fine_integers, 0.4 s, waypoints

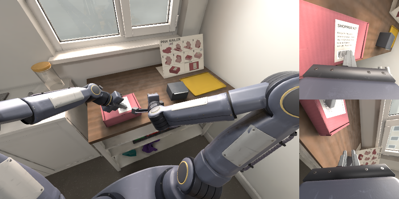R 443 -159 906, 86 -13 -50, 49 -7 87, 14. L 493 -16 843, 17 -56 -81, 9 -81 58, 0. Base. Head -18 47. Camera 47 -25 1357, 65 -21 -73, -31 -95 0
44308,-15925,90596,16778,14424,8315,1405,49278,-1602,84321,25229,1790,1772,0,0,0,0,-3139,8187

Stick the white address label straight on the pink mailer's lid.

44275,-15926,90646,16757,14435,8331,4817,48536,1379,90609,25347,1794,1773,3938,17,-8,-3,-3112,8192
